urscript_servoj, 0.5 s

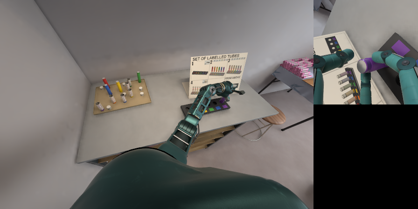R joints 53 45 64 -59 -41 -126, 403 -632 107, 3 -71 -71, -3 70 -71, 33, tips 0 -31 153, 18 10 153, -19 11 153. Torso joints 605. Base. Head -18 53. Camera 100 -23 641, 56 -19 -80, -32 -95 0
servoj([0.9266, 0.7767, 1.1160, -1.0301, -0.7201, -2.1918])
rq_move(199)
set_thumb([0.000, -0.031, 0.153])
set_index([0.018, 0.010, 0.153])
set_middle([-0.019, 0.011, 0.153])
set_torso([0.605])
set_base([0.000, 0.000, 0.0000])
set_head([-0.3206, 0.9337])

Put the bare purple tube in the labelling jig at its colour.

servoj([0.9212, 0.7745, 1.1766, -0.9759, -0.7531, -2.2650])
rq_move(178)
set_thumb([0.000, -0.036, 0.153])
set_index([0.024, 0.014, 0.153])
set_middle([-0.025, 0.014, 0.153])
